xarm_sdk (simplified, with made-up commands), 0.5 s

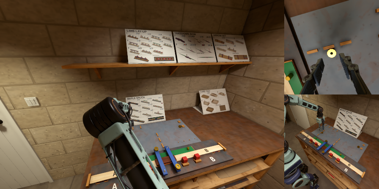R 563 96 85, -1 0 -100, 100 0 -1, 46. Base. Camera 10 114 691, 90 -21 -39, -23 -97 0
arm.set_servo_cartesian([563.3, 96.4, 85.0, -179.7, 0.3, 90.1])
arm.set_gripper_position(282)
base.move(0.0, 0.0, 0.0)

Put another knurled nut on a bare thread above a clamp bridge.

arm.set_servo_cartesian([564.4, 95.1, 44.6, -180.3, -0.1, 90.0])
base.move(-0.1, 0.0, 0.0)
